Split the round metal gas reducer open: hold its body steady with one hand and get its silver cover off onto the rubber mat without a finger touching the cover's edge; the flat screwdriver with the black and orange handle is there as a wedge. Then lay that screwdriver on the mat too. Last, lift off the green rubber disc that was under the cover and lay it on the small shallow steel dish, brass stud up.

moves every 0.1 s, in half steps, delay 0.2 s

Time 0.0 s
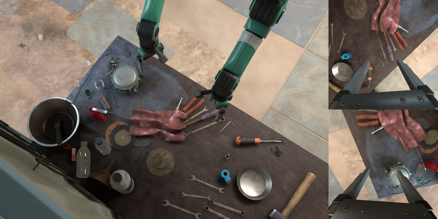C570 R482793403500600498416499445080e497690446 L544793354496600497482502598080e571691394

hold
R486500493491494505500 L504504491495502502500
R460500481480484510500 L514508475484502506496
R433500497474464519500 L548518483479506503500
R410498533475444526500 L592528506479508497493
R403492576483430532500 L626532537484510488500
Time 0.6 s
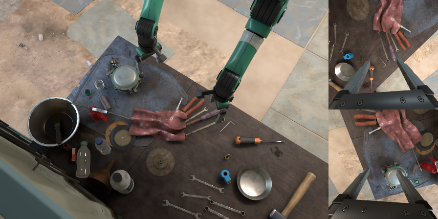C570 R479793402497600492419492441080e497691448 L545794352495600492483507598077e572691394

R405480604490424540500 L643530558486512482497
R417464616497422545500 L643518571488512479500
R431448624503422550500 L641508581490512478497
R445432631510424553500 L633496593492512479500
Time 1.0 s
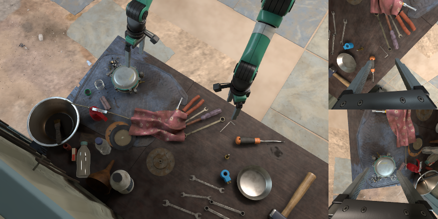C570 R463791413485596478451474417080e500697466 L565799358500599483490517598070e583698408

R458418633518426557500 L624486598493512477497
R470402634526430558500 L616474605494512475500
R484388634534432560500 L606464609496510476500
R495390619536442555500 L590460604498508477500
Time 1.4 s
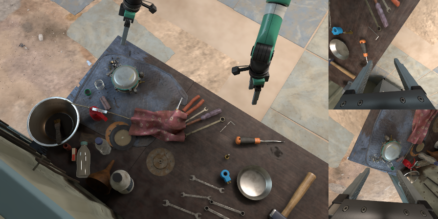C570 R454780434468591472500471404080e514700485 L587798373510597479499522598064e592700429

R507404598535452543500 L571462589500506480500
R507434565527468528500 L546472561502506486500
R505464536 L524484533502502492497
L509494513502502496497
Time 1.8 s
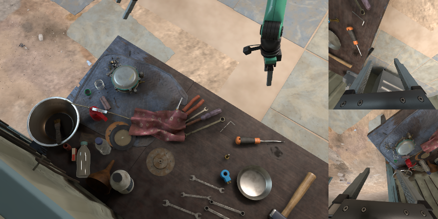C570 R453763453452584476537494407080e534695494 L601792390521595477507522597064e595695449

R500496504 L501500503500500500497
L500500500500500500500
hold
hold
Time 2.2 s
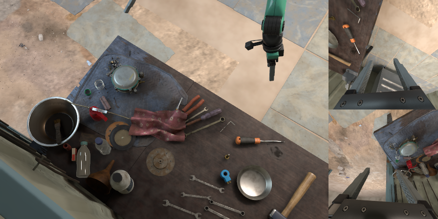C570 R454760456449583477541500409080e538693495 L603790392522595477508521597061e595694453

hold
B501500500
B507502500
B519506500
B532510499
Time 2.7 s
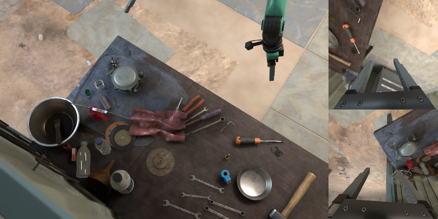C570 R454760456449583477541500409080e538693495 L603790392523595477508521597061e595694453

B543514499
L499500497 B551516498
B558518498
B561519498
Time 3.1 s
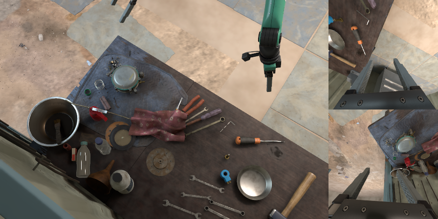C570 R449760442449583477541500409080e535693483 L598790378523595477508522597061e591694441

B561519499
B559518499
B554517499
B546515499
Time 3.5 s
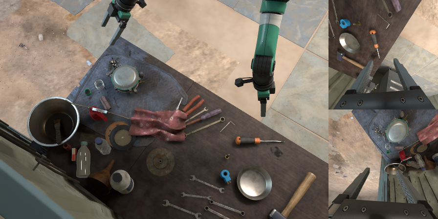C570 R440760417449583477541500409080e527693458 L589790352522595477509522597061e583694416

B535511499
B523507499
B511503500
hold
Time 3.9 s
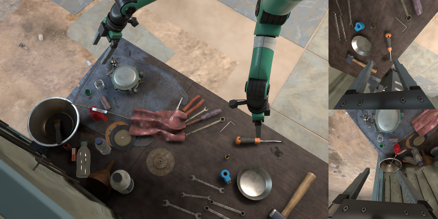C570 R434760399449583478540500408080e520693438 L583790333522595477509521597061e576694396

hold
hold
hold
hold
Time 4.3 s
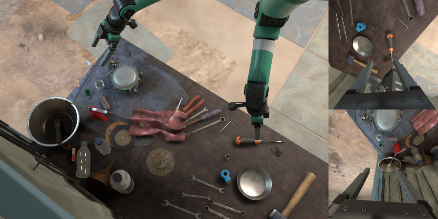C570 R434760398449583478540500408080e519693435 L582790332522595477509521597061e575694393

R500502500 L500502500
R500512500e500512500 L500512500e500512500
R500528500e500528500 L500528500e500528500
R500546500e500544500 L500546500e501544498
R500560500e498552499 L500560500e498554495
R500562500e498554499 L500562500e498556495
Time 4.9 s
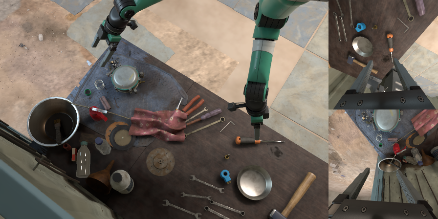C570 R434762397449583478540500408080e519695435 L582792332522595477509521597061e575695393

R500558500e498554499 L500558500e499554497
R500554500e500554500 L500554500e501554498
R500554500e500554500 L500554500e500554500
R500554500e500554500 L500554500e500554500
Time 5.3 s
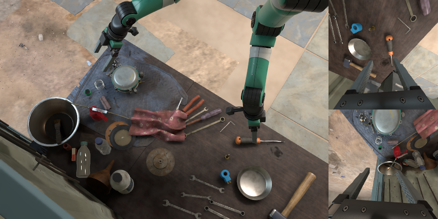C570 R434772397449583478540500408080e519703435 L582802332522595477509521597061e575704392

R500554500e500554500 L500554500e500554500
R500548500e502554501 L500548500e501552503
R500538500e504550502 L500536500e500548509
L500520500
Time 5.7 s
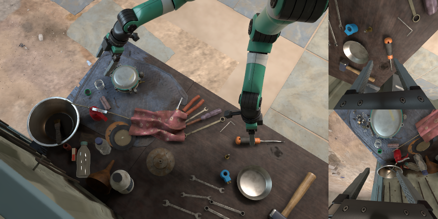C570 R434780397449583478540500408080e519712435 L582810332522595477509521597061e575713392

hold
L500502500
hold
hold
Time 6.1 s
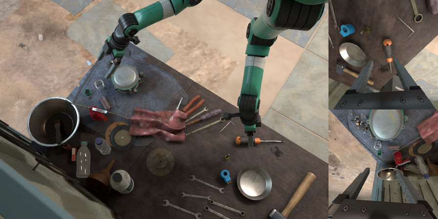C570 R434785397449583478540500408080e519719435 L583816332522595477509521597061e575719393

L500506500503500499500
L505532503511496496500
L510560507519492493500
L512578508524490491500
L511582510527490490500
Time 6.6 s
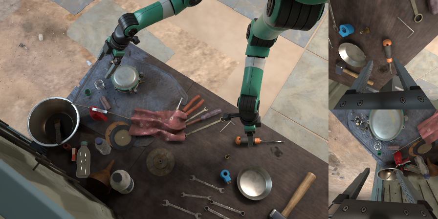C570 R434785398449583478540500408080e519719435 L583818332523595479509520598061e575720392

L508572506524492491500
L505562504519494493500
L501546503511496494500
L499534502
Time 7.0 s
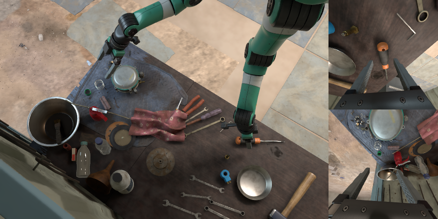C570 R434785397449583478540500408080e519719435 L585831333529596493504506600061e573725375

L499520502
L499510502502500501500
hold
L500500500
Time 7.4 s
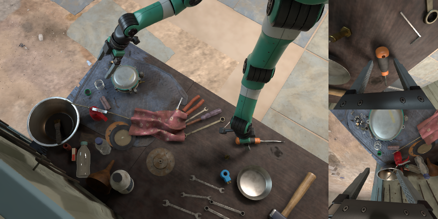C570 R434785397449583478540500408080e519719435 L585837334531595499502501600061e571726364

hold
hold
hold
L500500500500500500460
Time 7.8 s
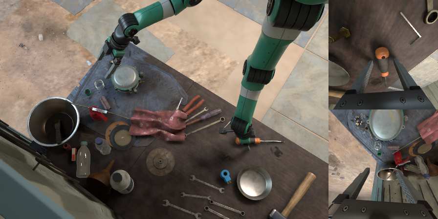C570 R434785397449583478540500408080e519719435 L585838334531595499502500600061e571726363

L500500500500500500460
L500500500500500500460
L500500500500500500460
L500500500500500500466
hold
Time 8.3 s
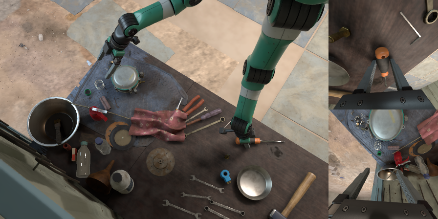C570 R434785397449583478540500408080e519719435 L585838334531595499502500600034e571726363

L500496500
L500486500
L500466500495502502500
L500440500485504504500
L490424484475508506500
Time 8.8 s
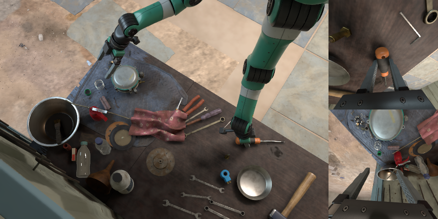C570 R434785397449583478540500408080e519719435 L585837334531595499502500600033e571726364

L473424454469510505500
L451434424465514504500
L432446404465514504500
L415452403464516505500
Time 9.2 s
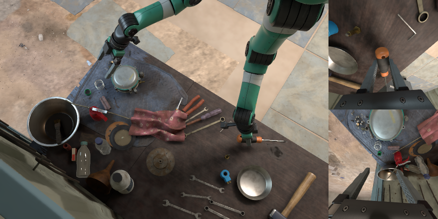C570 R434786398449583478540500408080e519719435 L583826332528595488506511599033e574724380

L403452406465516508500
L415460427470514508500
L445476457
hold
